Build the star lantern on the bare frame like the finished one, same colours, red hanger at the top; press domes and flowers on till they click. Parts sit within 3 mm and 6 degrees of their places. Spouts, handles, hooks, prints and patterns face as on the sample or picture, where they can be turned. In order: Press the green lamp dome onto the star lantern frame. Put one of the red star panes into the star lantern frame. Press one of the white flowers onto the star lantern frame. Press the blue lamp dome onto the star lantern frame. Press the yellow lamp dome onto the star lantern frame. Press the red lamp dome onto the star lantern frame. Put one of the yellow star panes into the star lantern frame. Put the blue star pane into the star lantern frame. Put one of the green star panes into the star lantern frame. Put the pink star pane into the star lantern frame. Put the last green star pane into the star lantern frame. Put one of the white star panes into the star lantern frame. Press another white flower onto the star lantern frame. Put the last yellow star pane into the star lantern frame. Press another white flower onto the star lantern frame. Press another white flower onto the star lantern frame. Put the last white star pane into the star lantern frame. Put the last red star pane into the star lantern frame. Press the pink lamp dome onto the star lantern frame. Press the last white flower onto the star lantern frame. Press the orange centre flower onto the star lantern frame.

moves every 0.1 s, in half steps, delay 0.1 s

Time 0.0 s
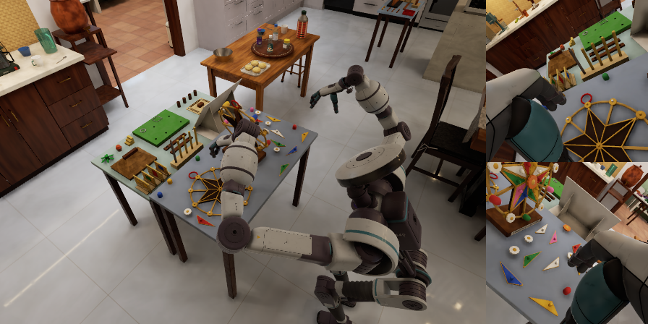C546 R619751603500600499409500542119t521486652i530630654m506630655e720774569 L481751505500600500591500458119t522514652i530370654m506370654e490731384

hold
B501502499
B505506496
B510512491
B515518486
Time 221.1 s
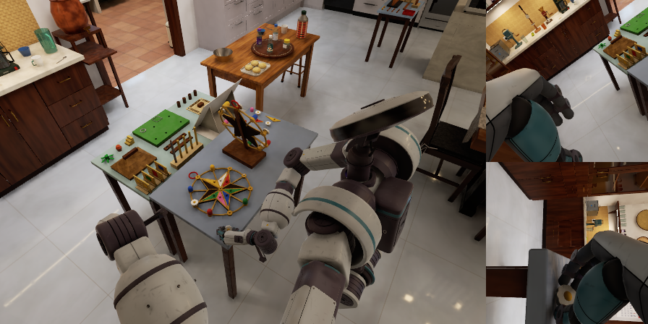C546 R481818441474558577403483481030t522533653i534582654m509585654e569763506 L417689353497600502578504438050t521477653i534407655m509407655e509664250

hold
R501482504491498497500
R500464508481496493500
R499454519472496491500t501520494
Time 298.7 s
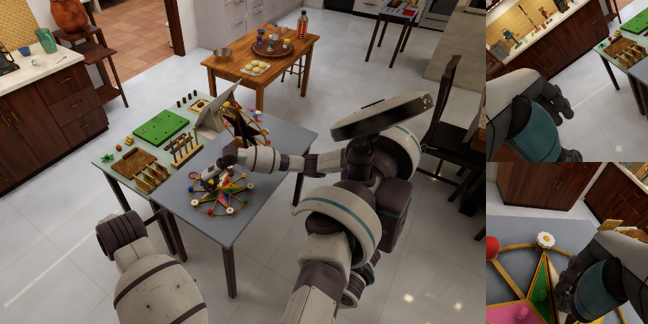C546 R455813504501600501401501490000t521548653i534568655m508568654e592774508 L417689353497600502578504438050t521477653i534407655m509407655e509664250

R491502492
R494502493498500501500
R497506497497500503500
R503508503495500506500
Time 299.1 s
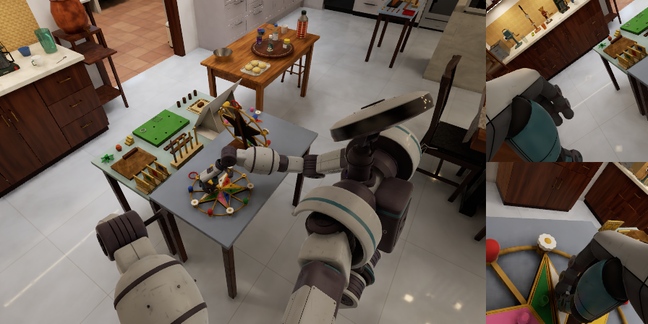C546 R453814503500600500401500490000t521548653i534568655m508568654e591774507 L417689353497600502578504438050t521477653i534407655m509407655e509664250

R506510507495500506500
R507508508495500506500
R504506505
hold
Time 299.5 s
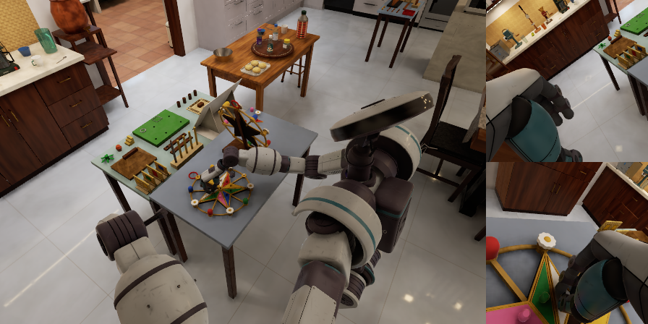C546 R454815504496600497401496490000t521548653i534568655m508568654e594775507 L417689353497600502578504438050t521477653i534407655m509407655e509664250

R500500500
hold
hold
R500500500
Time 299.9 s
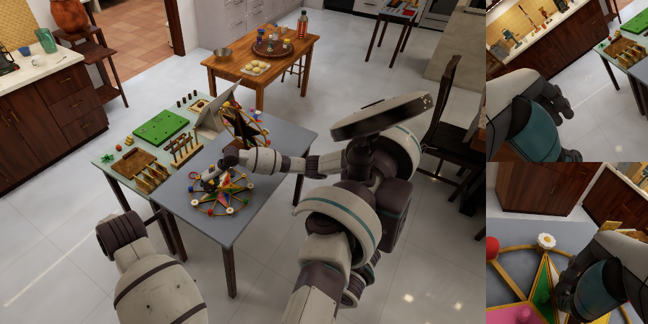C546 R454815504497600497401496490000t521548653i534568655m508568654e594775507 L417689353497600502578504438050t521477653i534407655m509407655e509664250

hold
hold
R498502501502500499500t501509497
Rt501504498i499498499m500499499
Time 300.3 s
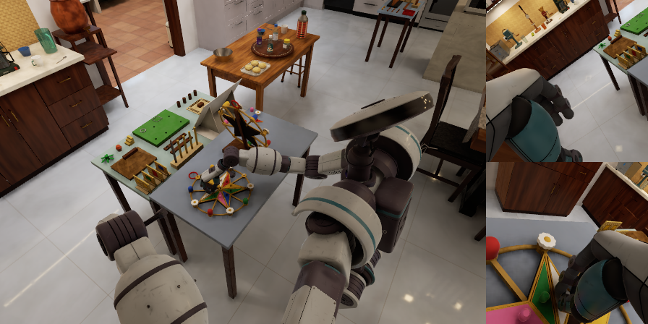C546 R454815504497600498401496490000t521548653i534568655m508568654e594775507 L417689353497600502578504438050t521477653i534407655m509407655e509664250

R499500498t501497500i500504500m501505501
Rt500492500i500508500m501508501
Rt500492501i500508500m501508501
Rt500493501
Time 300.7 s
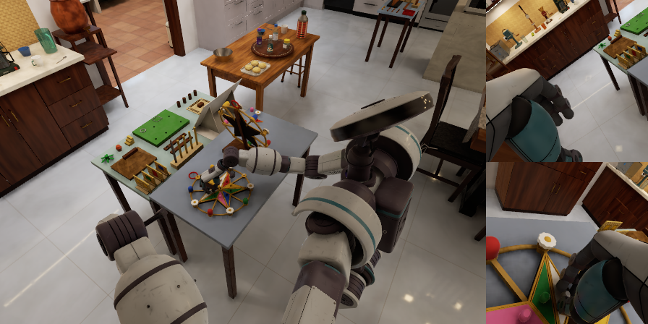C546 R454815504497600498401497490012t521542653i534575654m509576654e594775507 L417689353497600502578504438050t521477653i534407655m509407655e509664250

Ri500502500m500501500
R500502500t500496501
R500498500i500499500
R498488501
R501472504t501495500i500502500m500502500
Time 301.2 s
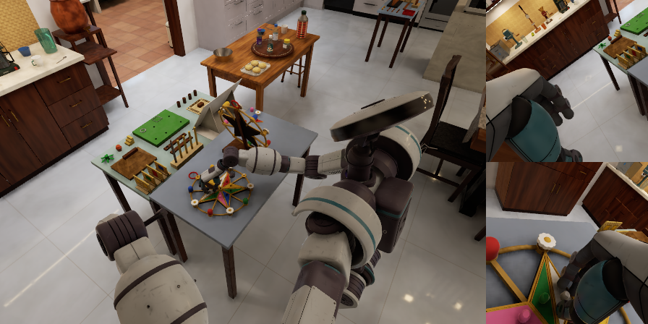C546 R454814504497600498401497490017t521538654i534576655m509577654e593775507 L417689353497600502578504438050t521477653i534407655m509407655e509664250

R519454509500506500500i500504500m500504500
R544450514500514500500
R577464521500524500500t500499500
R600476529500532500500t500501500
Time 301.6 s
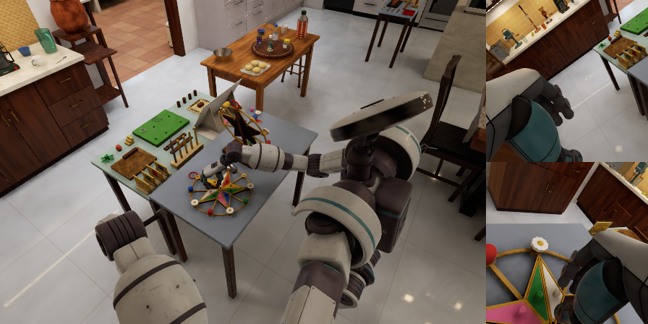C546 R462805507496600499400496499025t522535653i534580655m509581654e601776510 L416689353497600502578504438050t521477653i534407655m509407655e509664250

R613490531501534498500
R612494534501534498500
R612498534501534498500
R613500531502536499500
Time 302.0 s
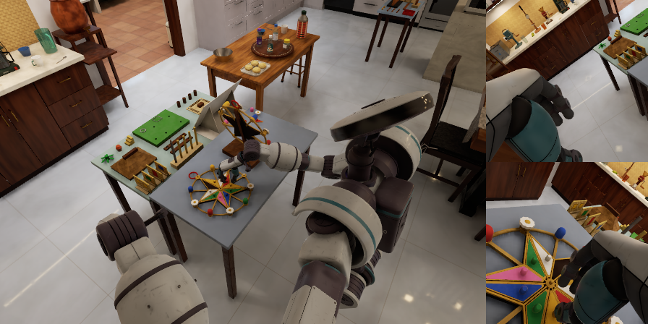C546 R485803514497600500403497523024t522536653i534580655m509581654e622779509 L417689353497600502578504438050t521477653i534407655m509407655e509664250

R613500529502536499500
R613500529501534498500
R614500527501534498500
R614502525501534498500
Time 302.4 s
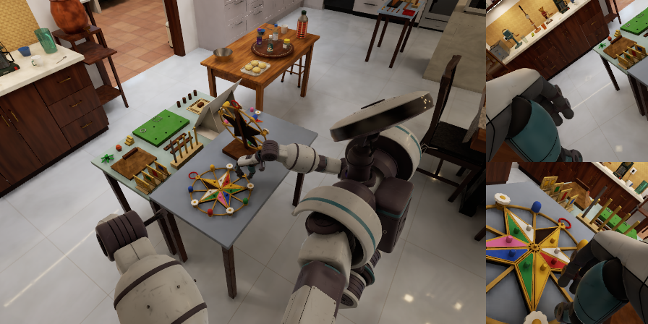C546 R508803520497600502411496546024t522536653i534580655m509581654e644781506 L417689353497600503578504438050t521477653i534407655m509407655e509664250

R613504523499534498500
R613504523500534500500
R614504527501534498500
R613502529501534498500
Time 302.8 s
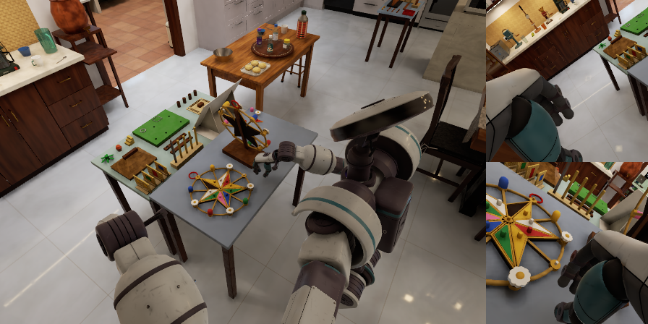C546 R531803525497600502425496566024t522536653i534580655m509581654e664779499 L417689353497600502578504438050t521477653i534407655m509407655e509664250

R609496539501536498500
R607494544499538498500
R601488552499538498500e565478479
R591486554499536498500
